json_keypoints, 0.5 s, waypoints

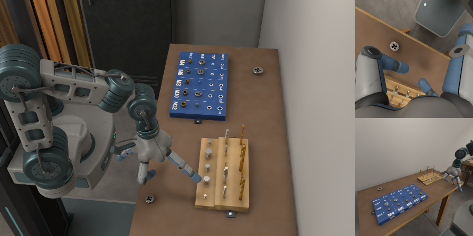R 355 -92 47, 11 -3 -99, 30 95 0, 35, tips 0 -27 127, 124 0 138, 0 27 128, -124 0 138. Base. Camera 510 -789 980, -9 70 -71, 99 12 -2
{"arm": {"points": [342.3, -88.3, 166.2, 346.8, -117.9, 46.8, 363.3, -65.4, 47.1], "thumb": [0.0, -27.0, 127.2], "index": [123.7, 0.0, 138.4], "middle": [0.0, 27.0, 127.7], "ring": [-123.7, 0.0, 138.5]}, "base": [0.0, 0.0, 0.000]}

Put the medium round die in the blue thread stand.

{"arm": {"points": [330.2, -157.8, 133.3, 333.5, -188.2, 14.1, 352.0, -136.3, 14.1], "thumb": [0.0, -27.0, 127.1], "index": [123.5, 0.0, 138.2], "middle": [0.0, 26.5, 127.6], "ring": [-123.9, 0.0, 138.1]}}
